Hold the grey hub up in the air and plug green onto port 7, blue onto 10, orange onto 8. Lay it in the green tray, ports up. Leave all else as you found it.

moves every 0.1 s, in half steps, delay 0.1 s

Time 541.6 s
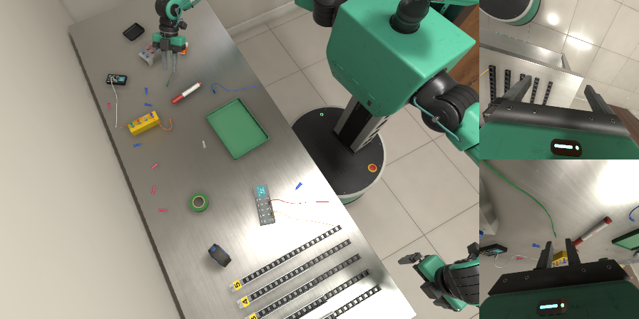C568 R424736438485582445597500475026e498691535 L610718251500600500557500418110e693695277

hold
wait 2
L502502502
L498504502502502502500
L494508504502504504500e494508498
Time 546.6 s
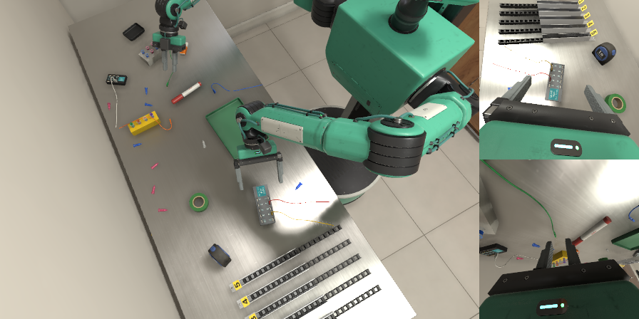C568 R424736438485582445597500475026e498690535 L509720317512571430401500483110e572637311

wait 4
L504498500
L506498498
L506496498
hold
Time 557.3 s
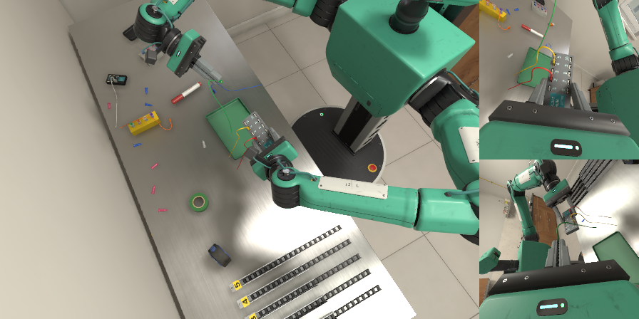C568 R480666372575541448441576474003e474666484 L510691344479551583578457546049e610640279

hold
hold
R523494515497496512500
R544488529495492522500e512480529
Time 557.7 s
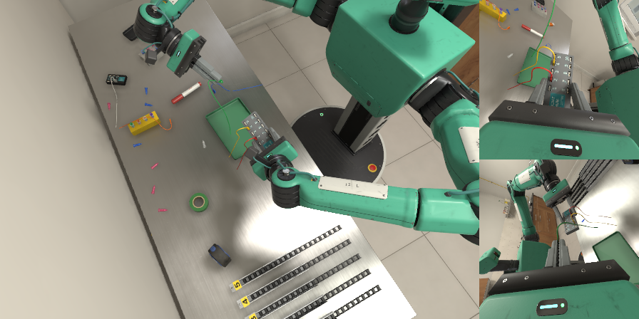C568 R480666372575541448440576474003e474666484 L510691344479551583578457546049e610640279

R554484535494490528500
R552486533494488532500
R553488525494484532500
R555488517494484532500
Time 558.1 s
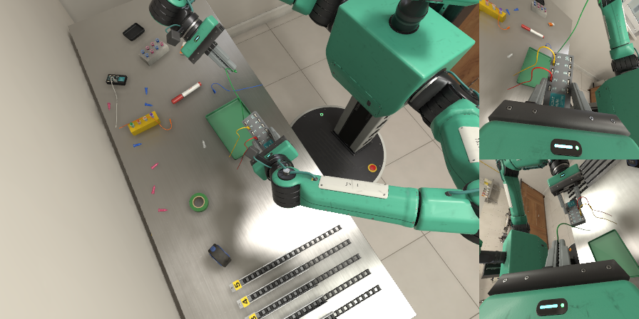C568 R491663379569554452428560465003e476662491 L510691344479551583578457546049e610640279

R564488504494484530500
R573486492495486526500
R576488474497492514500
R572494460
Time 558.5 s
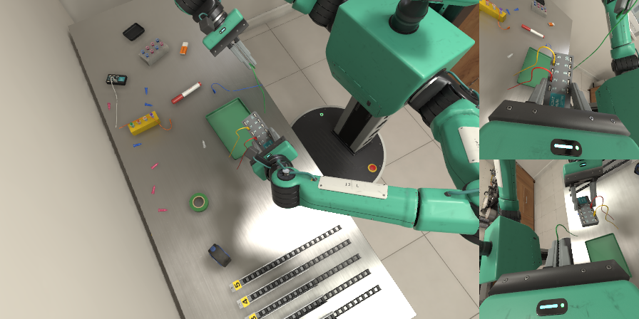C568 R505660379562566456422543455003e478657491 L510691344479551583578457546049e610641279

R559504443500500500500
R544514430
R526526425
R512532425
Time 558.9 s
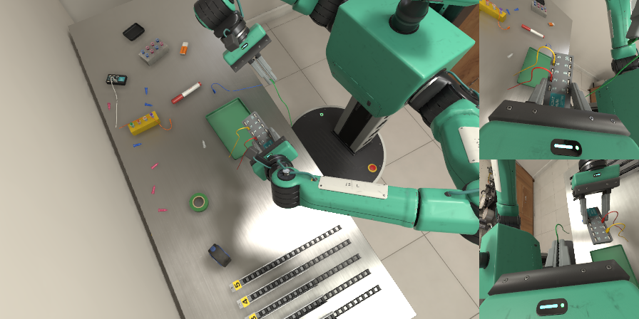C568 R516662366562566457422543454003e477652480 L510691344479551583578457546049e610641279

R496538428
R486542431
R477542441
R475540452
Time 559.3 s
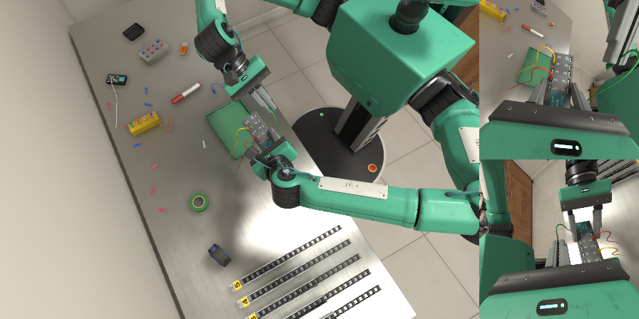C568 R514671350562566457422543454003e475653466 L510691344479551583578457546049e610641279

R478534467
R485526479
R492514492
hold
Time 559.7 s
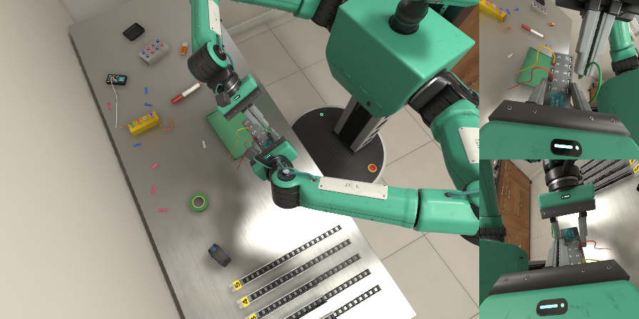C568 R510678343562566457422543455003e474657459 L510691344479551583578457546049e610640279

hold
hold
hold
hold
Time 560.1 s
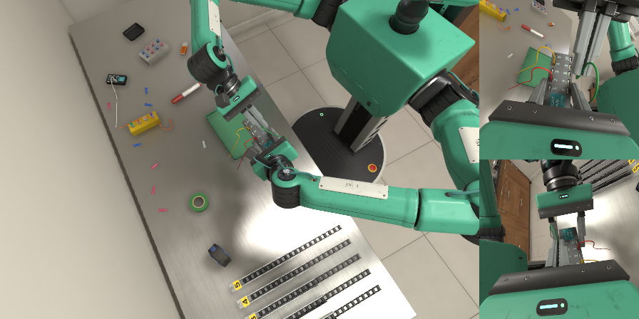C568 R510679343561566456422543455003e474657459 L510691344479551583578457546049e610640279

hold
hold
hold
hold
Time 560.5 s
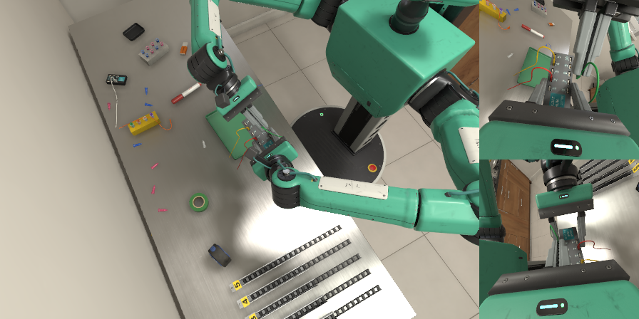C568 R510678343561566457422543455003e474657459 L510691344479551583578457546049e610640279

hold
hold
R500506500
R498514498498500500500
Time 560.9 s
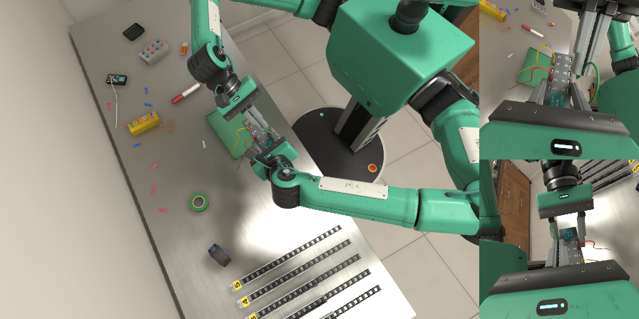C568 R510679343561566456422543455003e474657459 L510691344479551583578457546049e610640279

R500518502
R504516506498502498500
R506514508
R506512506498500500500
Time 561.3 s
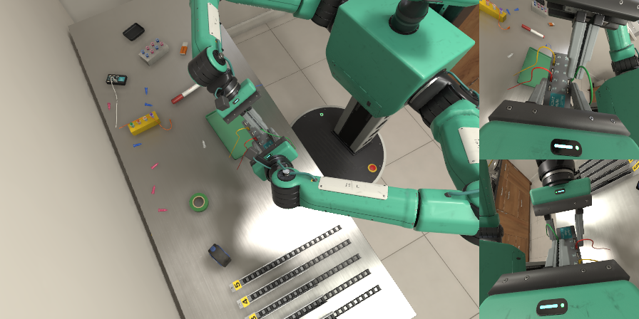C568 R510683344562565455422543455003e473660461 L510691344479551583578457546049e610640279

R504506504
R502502502
hold
hold
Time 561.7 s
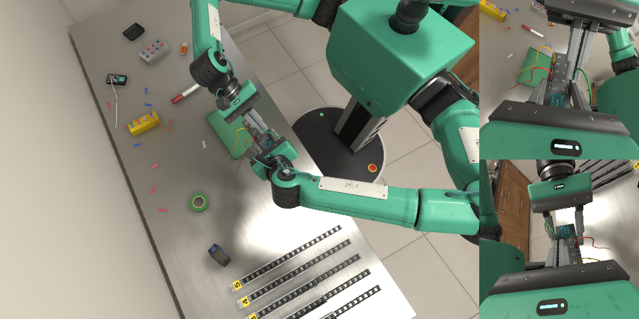C568 R510684344562564455422543454003e473661461 L510691344479551583578457546049e610640279

hold
hold
hold
R504500502
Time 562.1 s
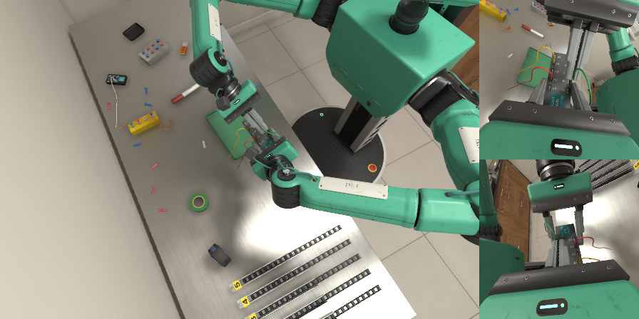C568 R510684344562564455422543454003e473661461 L510691344479551583578457546049e610640279

R506502504
R506506506
R504506506
R504506504502500500500
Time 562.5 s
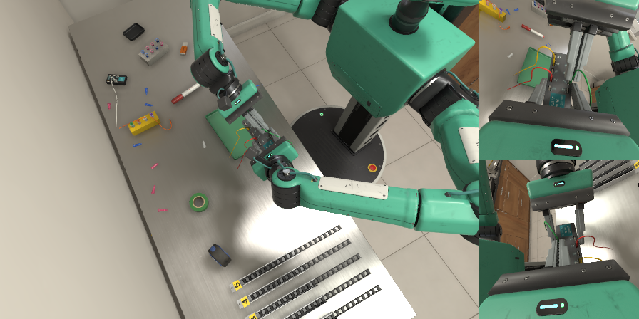C568 R510685345562564455422542454003e473661462 L510691344479551583578457546049e610640279

R504506504
R506506504
R506508506
R506510506
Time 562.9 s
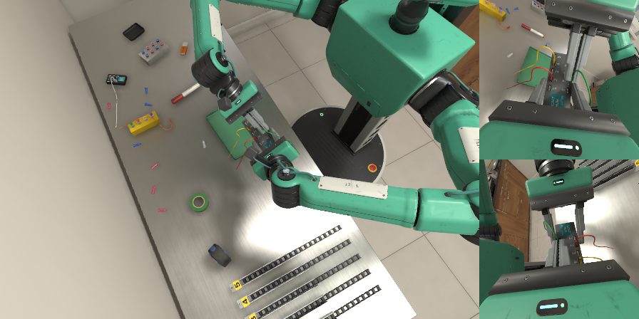C568 R511686345562565455422543455003e473661463 L510691345479551583578458546049e610640280

R506510506
R506510504
R506512504
hold
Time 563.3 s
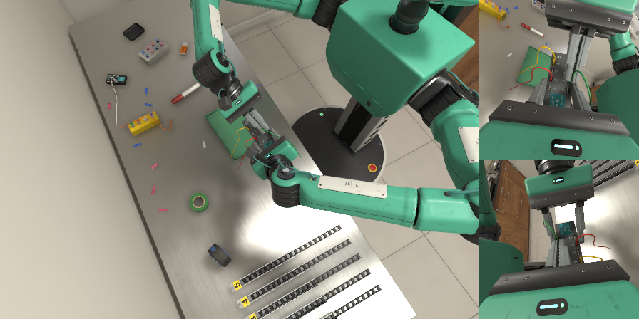C568 R511687346562564455422543454003e473662463 L510691345479552583578458546049e610640280

R506506504
R504500502
R502496500
R502494498
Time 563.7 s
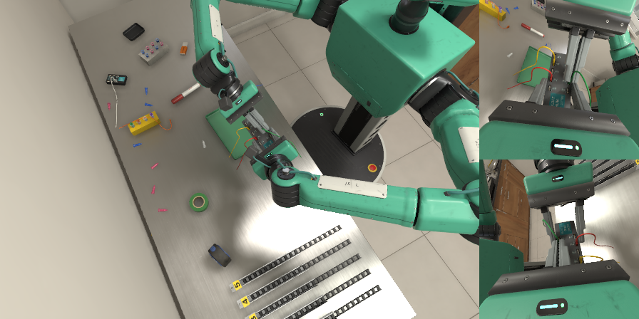C568 R511687346562565455422543455003e473662463 L510691345479551583578458546049e610640280

R502494498
R502494498
hold
hold
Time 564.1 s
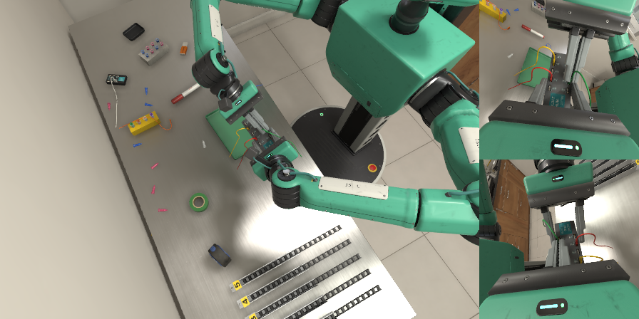C568 R511686345562565456422543455003e473661462 L510690344479551584578457546049e610641279

hold
hold
hold
hold
R502498502498500500510
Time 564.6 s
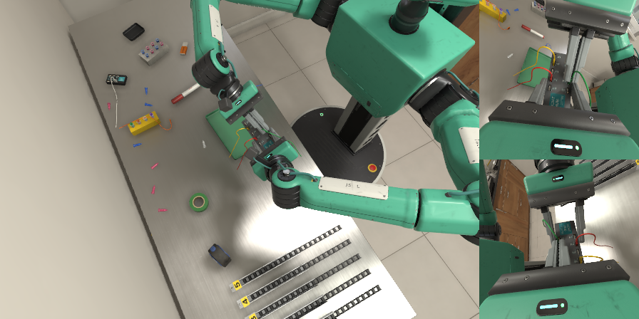C568 R511686345562565456422543455003e473661462 L510690344479551584578457546049e610641279

hold
hold
hold
R494490508
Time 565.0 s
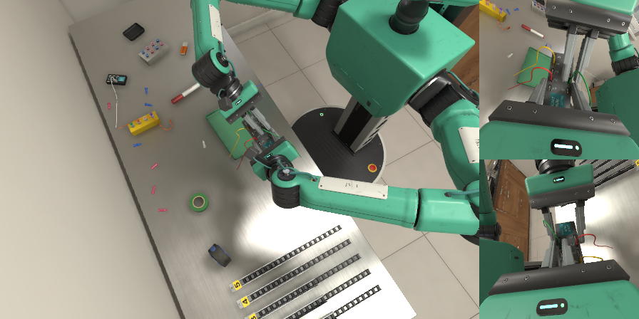C568 R511686345562565455422543454013e473661462 L510691344479551583578457546049e610641279

R477476523
R462472540
R455482553502500500500
R451492553502500500540
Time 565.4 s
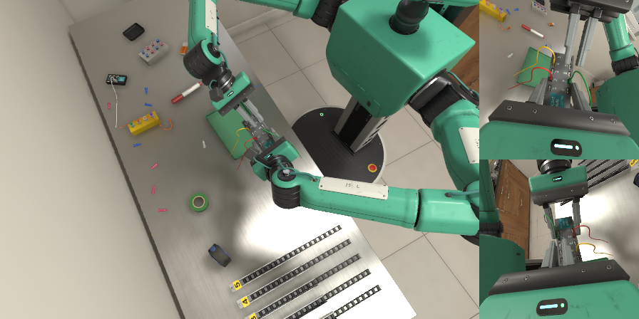C568 R505682351562565455422543454013e473661467 L510691344479551583578457546049e610640279

R449502543500500500540
R460506528500500500538
hold
R500498502
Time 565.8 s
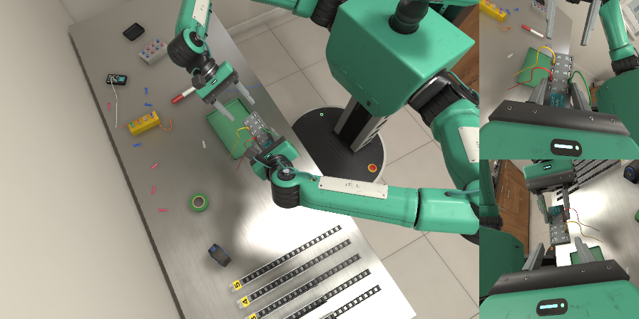C568 R495683359562565455422543455063e473664474 L510691344479551583578457546049e610641279

R504498500
R508504498
R514514495e500498494
R521522491
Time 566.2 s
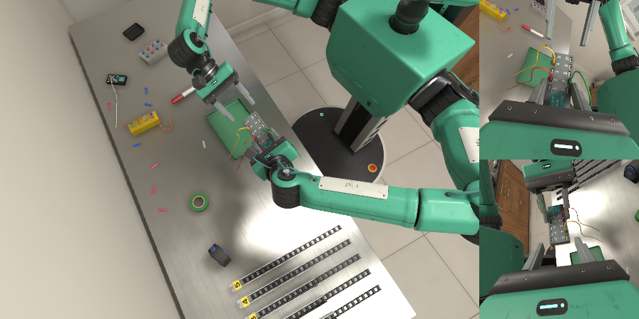C568 R496684358562565456422543455063e473663474 L510691344479551583578457546049e610641279

R523522489
R521520491
R518518493
R512512497
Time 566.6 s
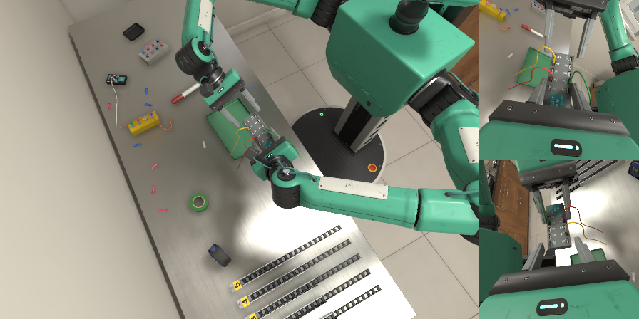C568 R500689356562565456422543455063e473664473 L510691344479551583578457546049e610641279

R506504498
R504500500
R504500500500500500460
R502500500500500500460
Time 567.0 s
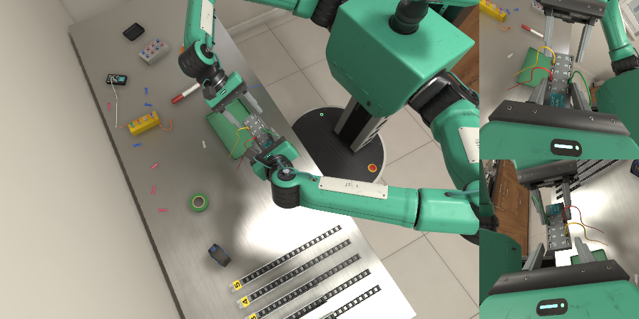C568 R501690356562565456422543455063e472665473 L510691344479551583578457546049e610641280

R502498502500500500460
R502498502500500500490
R502498502500500500490 L502498500500500500510
R502498502500500500490 L502498500500500500504
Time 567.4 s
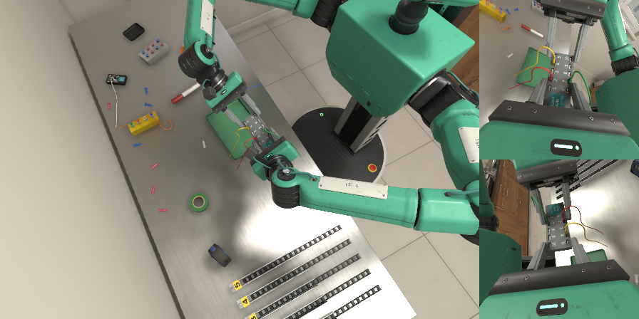C568 R501690356562565456422543455050e472665473 L510691344479551583578457546049e610641280

hold
hold
L502498504500498502500
L495498518504496504500
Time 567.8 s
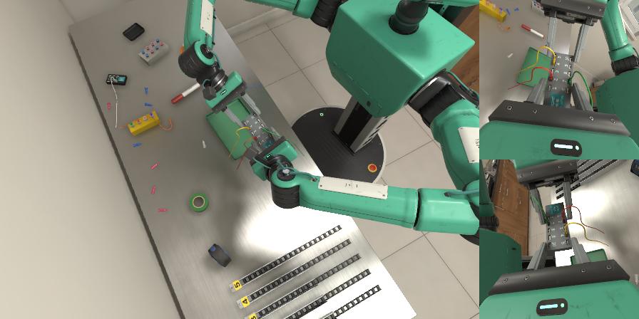C568 R501690356562565456422543455050e472665473 L510691344479551583578457546053e610641280

L486496529510496505500
L484502537510496505500
L484508537
L490510533
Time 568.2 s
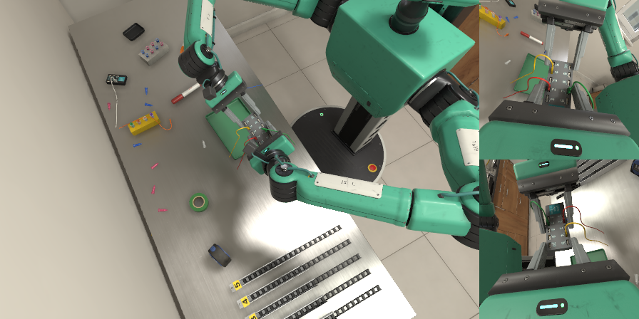C568 R501690356562565456422543455050e472665473 L507691350475546585578457546053e608643279

L494510528
L499506516e486502505
Le494500502
hold
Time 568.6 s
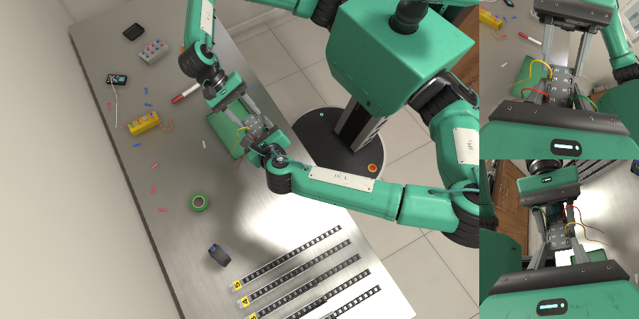C568 R501690356562565456422543455050e472665473 L505693355475546585578457546053e605644280

L504498500502500500460
L502498500502500500460
L502498500500500502490
L502498502500500502490
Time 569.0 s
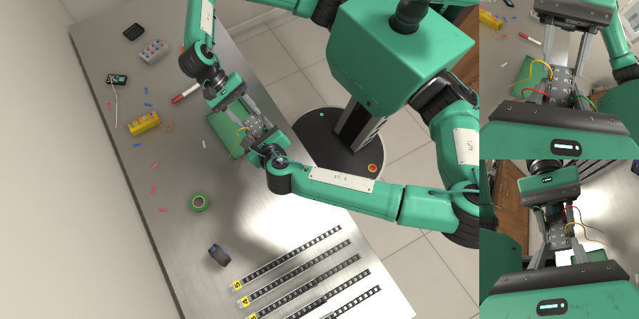C568 R501690356562565456422543455050e472664473 L505693355475545585578457546050e605644280

R502496500500500500513 L504498502500500500490
hold
R502498500
hold
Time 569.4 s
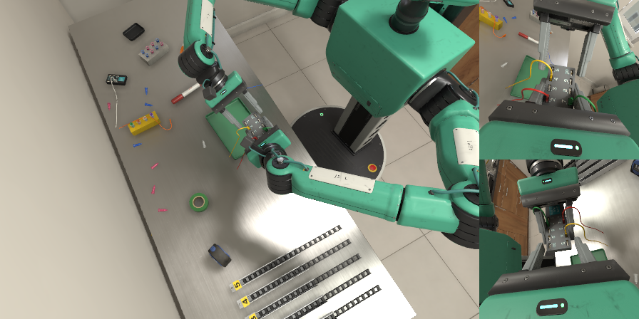C568 R501690356562565456422543455063e472664473 L506693355475545585578457546050e605644280

hold
hold
hold
hold
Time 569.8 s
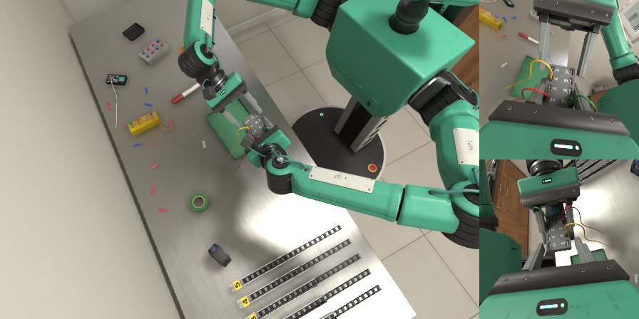C568 R501690356562565456422543455063e472664473 L506693355475545585578457546050e605644280

hold
hold
hold
hold
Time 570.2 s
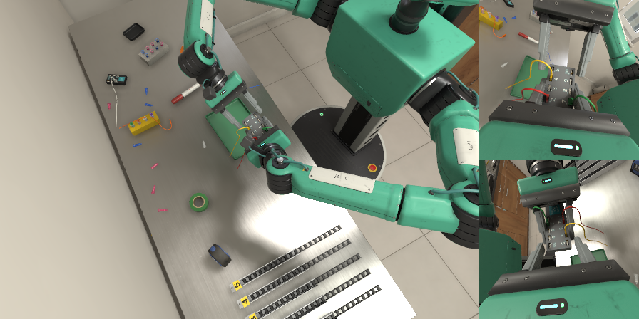C568 R501690356562565456422543455063e472664473 L506693355475545585578457546050e605644280

hold
hold
hold
hold
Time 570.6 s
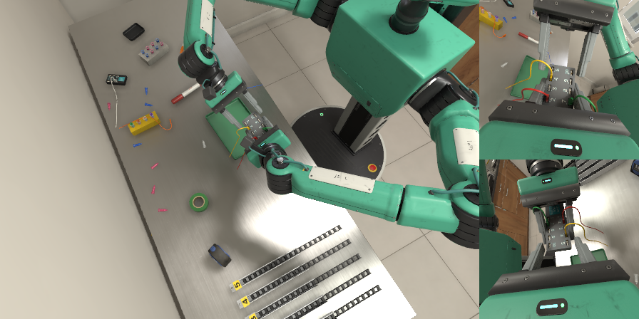C568 R501690356562565456422543455063e472664473 L506693355475545585578457546050e605644280

hold
hold
hold
hold
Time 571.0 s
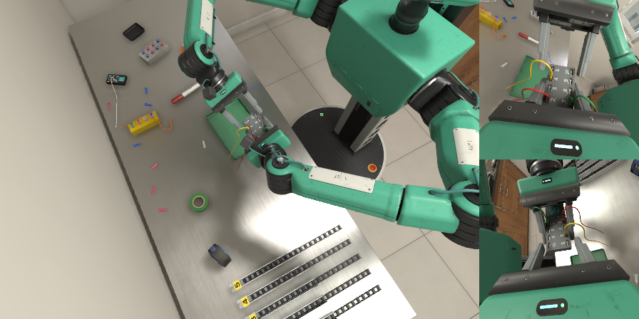C568 R501690356562565456422543455063e472664473 L506693355475545585578457546050e605644280

R500494504
R483478515
R462460532498502500500
R451460551494506492500
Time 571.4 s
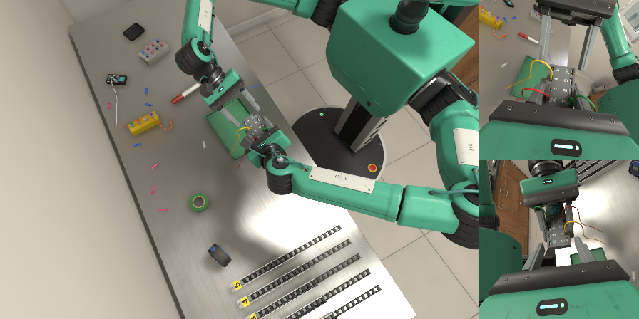C568 R498687358562565456422543455063e473664474 L506693355475545585578457546050e605644280

R452472563489512481500
R463490558480522463500
R475500547473532448500
R482506539473538444500
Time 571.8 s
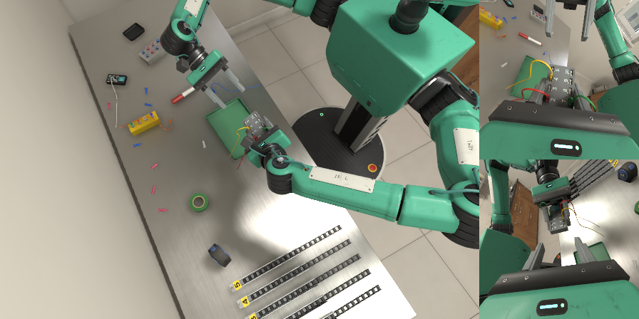C568 R488683371566542438428556460063e475675494 L505693355475545585578457546050e605644280

R484506533479538447500
R491504522488524465500e521518553
R500500508495508488500e511478521
Re504460500
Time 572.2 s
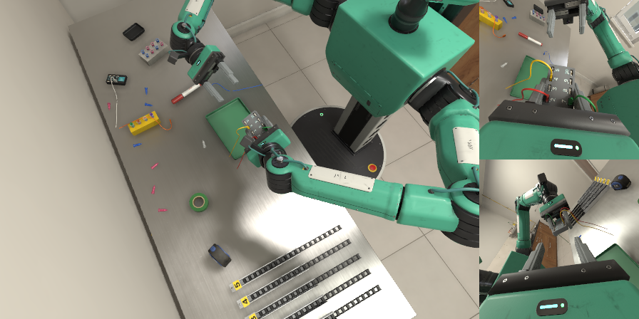C568 R485684376561518423437570466063e479682506 L505693355475546585578457546050e605644280

R504498496500500500500e502460494
Re504456494
Re504456492
Re504458492
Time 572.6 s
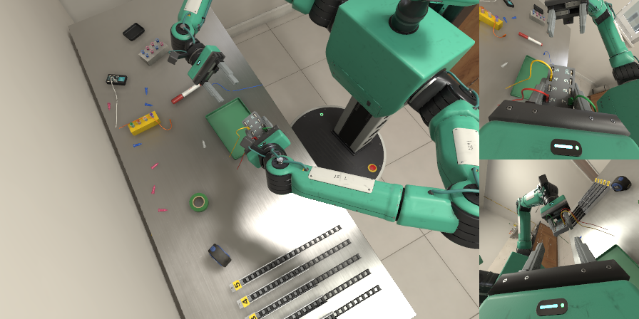C568 R485684376561518423437570466063e480673507 L505693355475545585578457546050e605644280

Re505454488
Re507452488
Re507452484
R502500502500502498463e509460490
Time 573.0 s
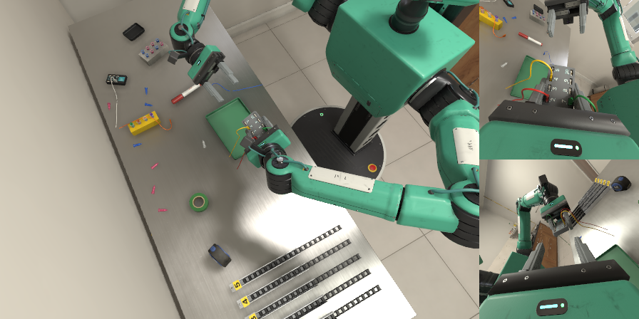C568 R485684376561518423437570466063e482661506 L505693355475545585578457546050e605644280

R493502514495518480500e508516527
R482506527490536459500e514574567
R474508539489546447500
R474510541493548446500
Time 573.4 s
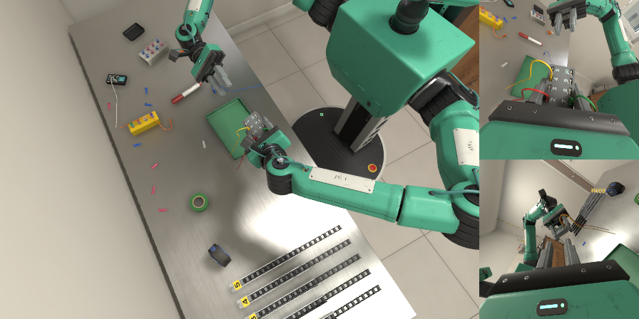C568 R483685379549503413447580473026e484666512 L505693355475545585578457546050e605644280

R474514539499550448500
R472516536505552448500
R472520540511552449500
R471522542515548453500
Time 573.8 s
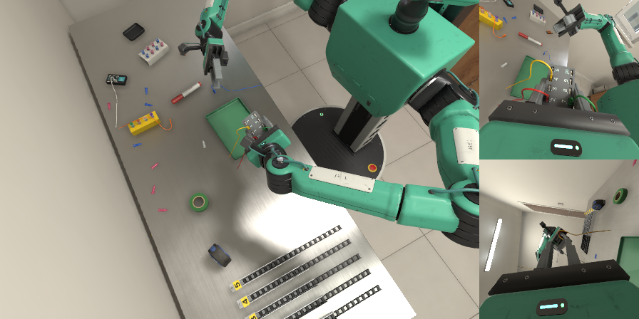C568 R476689388511492401475596489026e494680529 L506693355475545585578457546050e605644280

R480518535514536465500
R489512521511522479500
R491510514511516485500 L502498498
R491508514509514486500
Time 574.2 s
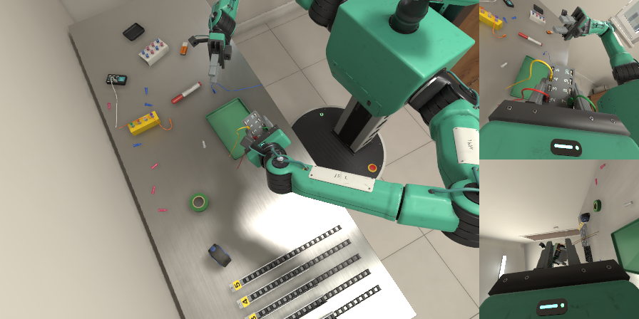C568 R471693394486502401497600502026e502685538 L505693355475545585578457546050e605644280

R493506518509514486500e512490509 Le496502500
R493506518509514484500
R491508522513516483500
R486518529519520475500
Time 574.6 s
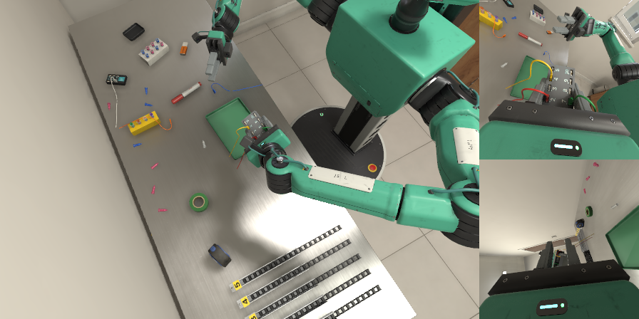C568 R469695398476510403509599508026e505685541 L505693355475545585578457546050e604644280

R486524537526522467500
R483530545532524462500
R481534555539524454500
R482538561543520446500
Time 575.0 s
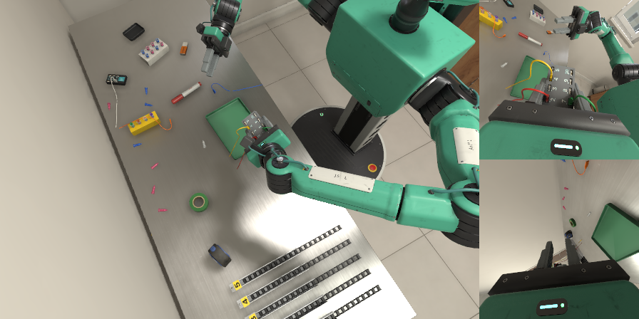C568 R465701407467536413536590524026e508688543 L505693355475545585578457546050e605644280

R486540563544514440500
R489538559540508438500
R491540556538502436500e473470476 Le498502500
R495544550534498436500e468468470
